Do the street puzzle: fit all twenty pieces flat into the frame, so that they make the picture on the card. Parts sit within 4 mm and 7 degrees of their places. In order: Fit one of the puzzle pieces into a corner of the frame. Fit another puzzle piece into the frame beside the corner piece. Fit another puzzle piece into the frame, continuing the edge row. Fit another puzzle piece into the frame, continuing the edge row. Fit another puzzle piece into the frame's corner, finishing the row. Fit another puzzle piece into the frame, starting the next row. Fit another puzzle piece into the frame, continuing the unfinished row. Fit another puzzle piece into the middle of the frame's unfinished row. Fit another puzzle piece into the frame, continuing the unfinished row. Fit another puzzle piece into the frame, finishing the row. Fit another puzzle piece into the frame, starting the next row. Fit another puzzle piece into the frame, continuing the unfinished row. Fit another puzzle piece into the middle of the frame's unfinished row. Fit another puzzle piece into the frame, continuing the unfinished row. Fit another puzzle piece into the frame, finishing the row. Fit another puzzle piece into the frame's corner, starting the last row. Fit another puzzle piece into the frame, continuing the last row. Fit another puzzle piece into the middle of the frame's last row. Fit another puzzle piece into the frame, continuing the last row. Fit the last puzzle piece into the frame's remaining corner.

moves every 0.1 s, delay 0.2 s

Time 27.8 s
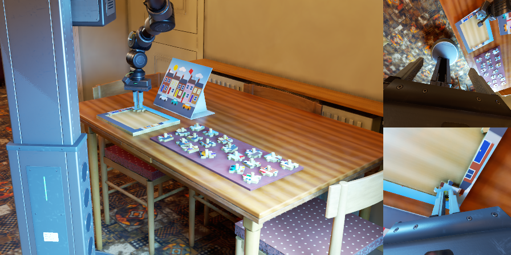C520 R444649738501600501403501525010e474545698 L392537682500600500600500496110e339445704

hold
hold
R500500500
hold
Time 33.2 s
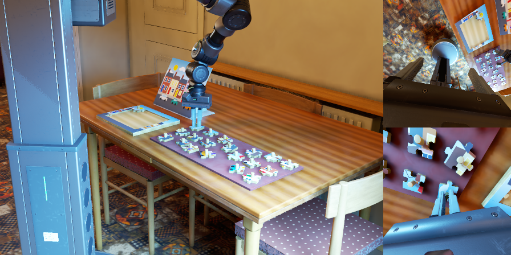C520 R509650681501600500403501525010e541534653 L392538682500600500600500496110e339445704

R500487500
R497481501500499500500
R492481503500496500500
R482484506500491500500
R471488512500484500500e490501521
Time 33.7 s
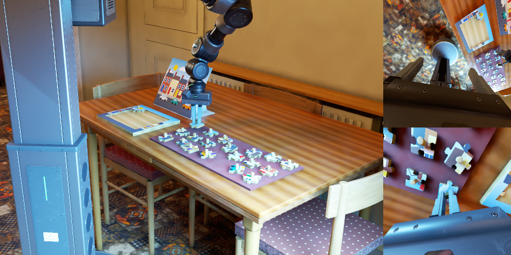C520 R509646682501600500403500525010e542532652 L392538682500600500600500496110e339445704

R458493518499477500500e480507532
R448495524499471500500e471511541
R442496530499466500500e462513546
R441498535500463500500e456512549
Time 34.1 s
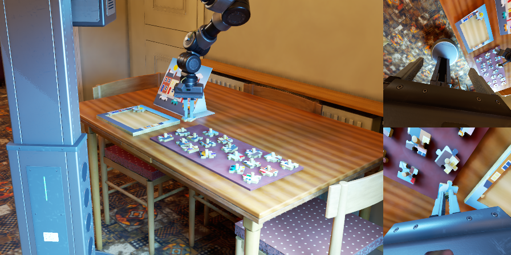C520 R499641686500600500400500506010e539532659 L393538682500600500600500496110e339445704

R442499541500462500500e450509550
R446500545500462499500e447505548
R450501550500463499500e445501544
R455503553500464500500e444499540
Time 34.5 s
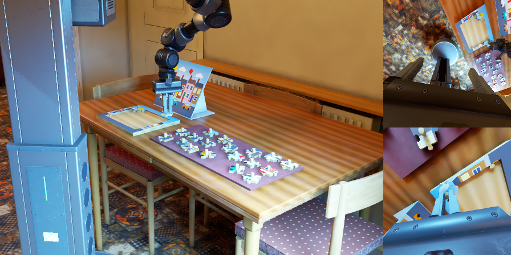C520 R476640699500600500409500459010e523537678 L392538682500600500600500496110e339445704

R461503550500467500500e447497533
R469503544501472500500e453496526
R478503533501479500500
R486504523501486500500
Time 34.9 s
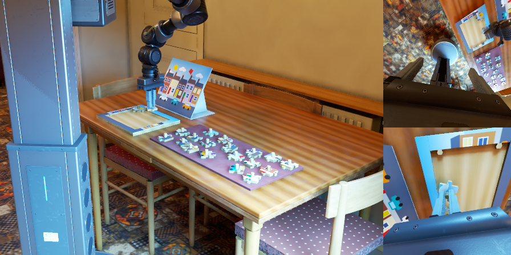C520 R459641719500600499439500421010e502537694 L392538682500600500600500496110e339445704

R492505513500492500500
R497508505
R499510501
R501510499
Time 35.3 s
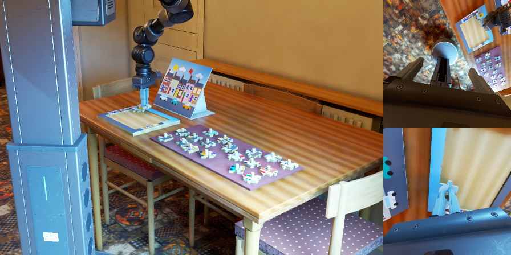C520 R452642729501600500458500409010e490536699 L392538682500600500600500496110e339445704

R500507500
hold
hold
R500500499
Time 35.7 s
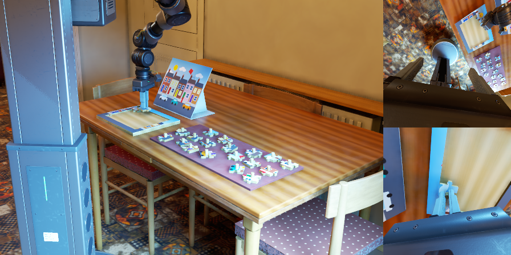C520 R452646729501600500458500409010e488538698 L392538682500600500600500496110e339445704

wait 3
R500501500
R501501500500499500500
R501503500
R501504500
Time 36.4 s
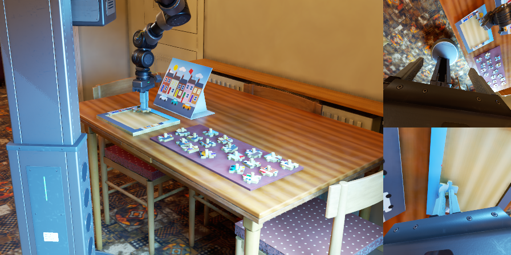C520 R452646729501600500458500409010e488539698 L392538682500600500600500496110e339445704

R500505500
R500505500
R500505500
R500505500
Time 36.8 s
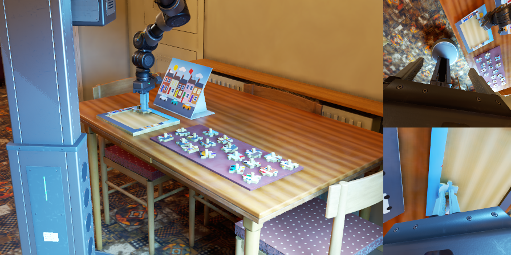C520 R452648729501600500459500409010e487539698 L392538682500600500600500496110e339445704

R500503500
R500502500
hold
hold
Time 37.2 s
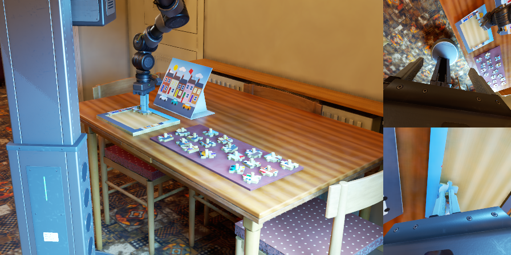C520 R452649729501600500459500409010e486540698 L392537682500600500600500496110e339445704

R500500500
hold
hold
hold
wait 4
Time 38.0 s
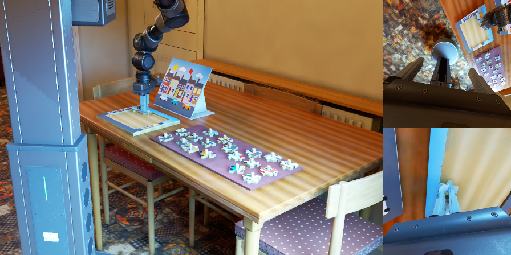C520 R452649729501600500459500409010e486540698 L392538682500600500600500496110e339445704

R500500500500500500512
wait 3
R500498500
R500491500
R501484499
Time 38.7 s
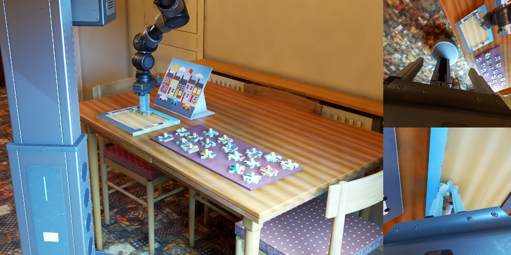C520 R452650729501600500459500409022e486540698 L392538682500600500600500496110e339445704

R502481494
R505483486
R509488474
R514492462
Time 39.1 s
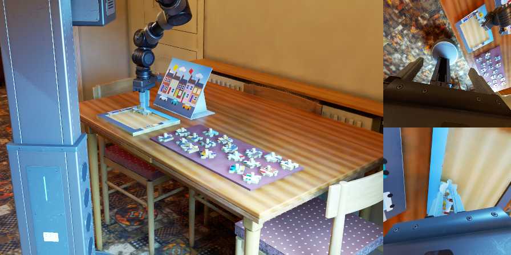C520 R453645729501600500459500409022e490538698 L392538682500600500600500496110e339445704

R519496449
R524498439e544500476
R528498432e545499472
R530497431e545499468
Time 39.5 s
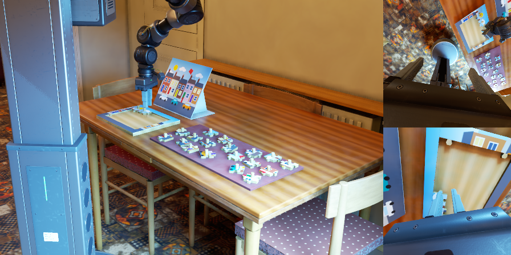C520 R457641715501600500459501409022e502536693 L392538682500600500600500496110e339445704

R532498431e544500464
R533499434e543499461
R536499435e543497456
R539499437e544494451
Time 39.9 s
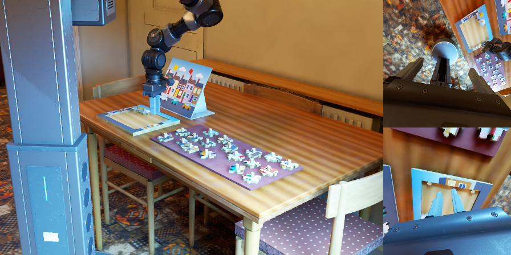C520 R468640689501600500459501409022e520536681 L392538682500600500600500496110e339445704

R542499438e544490446
R544500440e542485441
R546500444e539479439
R549501445e535474438
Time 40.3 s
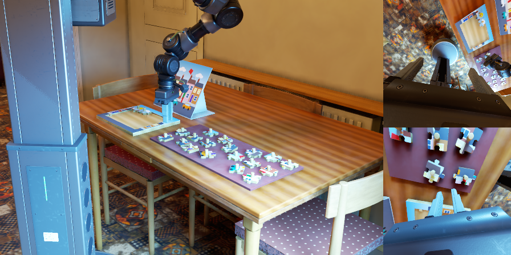C520 R483640664501600500459500409022e536534663 L392538682500600500600500496110e339446704

R552501448e529472441
R554501450e523470447
R557501452e518469454
R559501452e513470461
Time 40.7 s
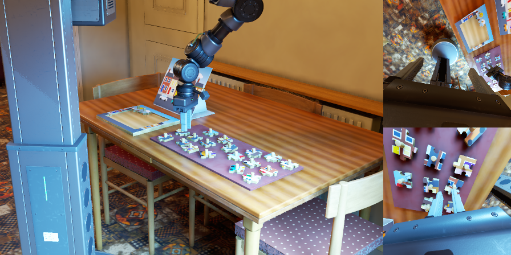C520 R502640642501600500459500409022e549525639 L392538682500600500600500496110e339445704

R558502455
R556502458
R549502465
R539501473
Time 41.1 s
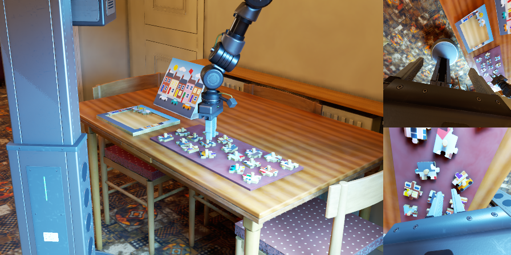C520 R524641624501600500459500409022e555514624 L392537682500600500600500496110e339445704

R527502482
R517505488
R507512494
R502518498
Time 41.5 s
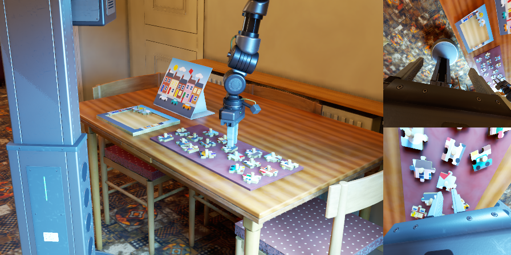C520 R540641612501600500459500409022e556511619 L393538682500600500600500496110e339445704

R500519500
R500516501
R499509501
hold
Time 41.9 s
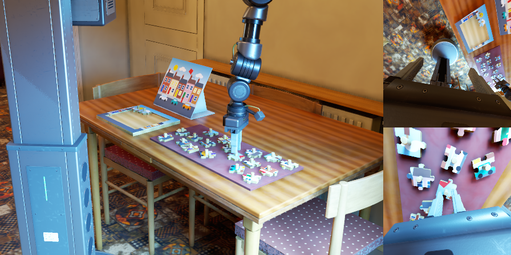C520 R542647610500600500459500409022e554516620 L392538682500600500600500496110e339445704

hold
R500500499500500500478
R500500500
hold
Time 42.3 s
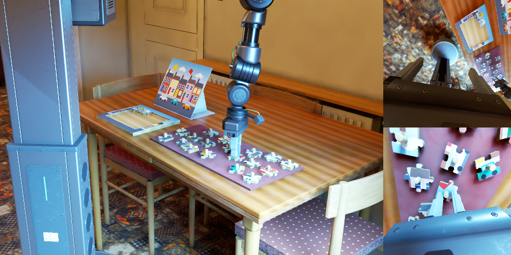C520 R542650611501600500459500409022e554519621 L392538682500600500600500496110e339445704

hold
hold
R500495500
R500486500
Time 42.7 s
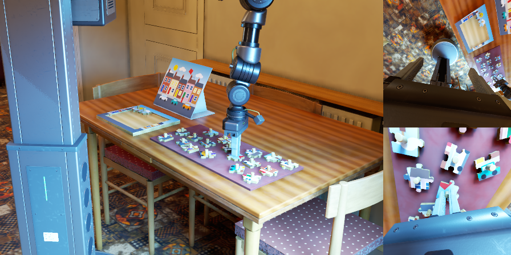C520 R542650611500600500459500409010e554519621 L392538682500600500600500496110e339445704

R499481503
R496481509
R492486520500499500500
R488490532
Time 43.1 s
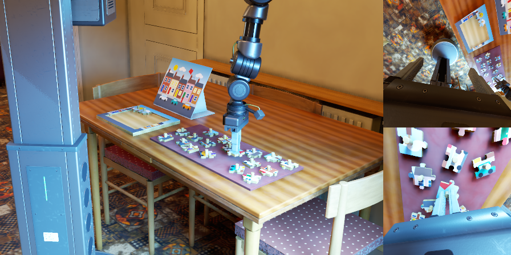C520 R542645611501600500459500409010e555514620 L392538682500600500600500496110e339445704

R483494547500498500500
R478496559
R474497567500498500500
R471497570500498500500
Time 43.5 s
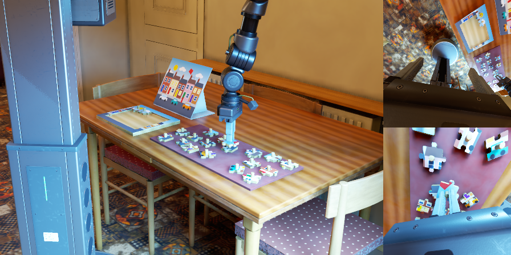C520 R537641625501600500461500408010e556511620 L392538682500600500600500496110e339445704

R468498570500498500500
R465498569500498500500
R462499568500498500500
R460499564500498500500e481520551
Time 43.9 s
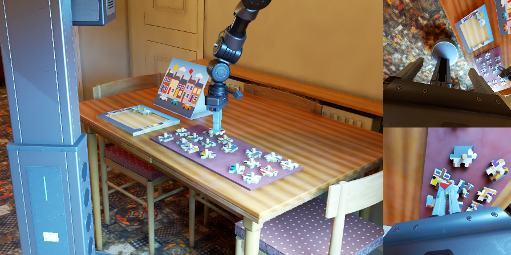C520 R526640652500600500463500407010e554516630 L392538682500600500600500496110e339445704

R456500562500498500500
R452500561500498500500
R449500557500498500500
R446501555500498500500
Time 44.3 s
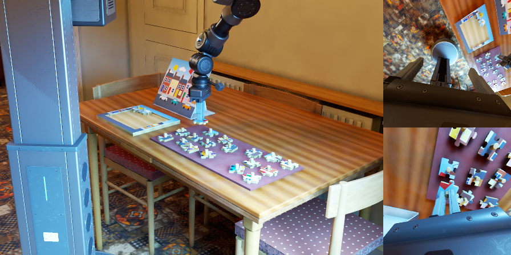C520 R510640677500600500466500406010e547524649 L393538682500600500600500496110e339445704

R444501551500498499500
R442502550500498499500
R440502547500498500500e447513549
R441503545500498500500
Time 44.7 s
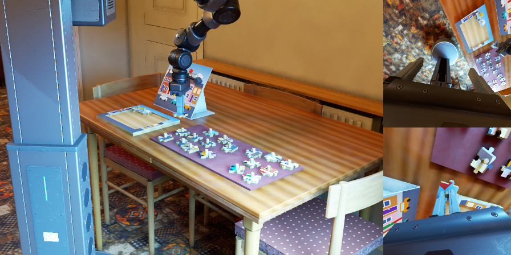C520 R489640698500600500468500405010e533532669 L392538682500600500600500496110e339445704

R445502540500498500500
R453502532500498500500
R466502523
R477503516501499500500
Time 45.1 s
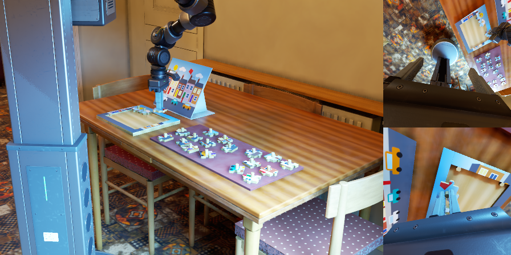C520 R468641715500600500471500404010e512537687 L392538682500600500600500496110e339445704

R489505508
R495508503
R499510500
R500510500
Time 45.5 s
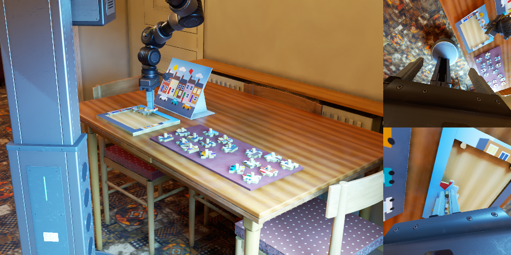C520 R459643721501600500472500404010e501539692 L392538682500600500600500496110e339445704

R500507499
hold
hold
hold
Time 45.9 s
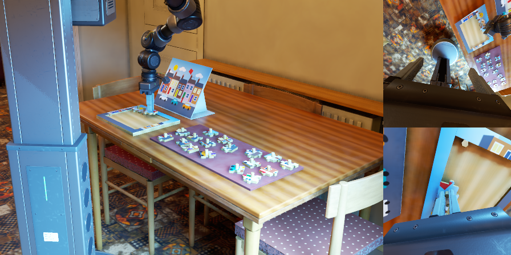C520 R459646721500600500472500404010e500541692 L392538682500600500600500496110e339445704

R500500500
R500502501500501500500
R500505501
R500506500500501500500
R500506500
R500505500
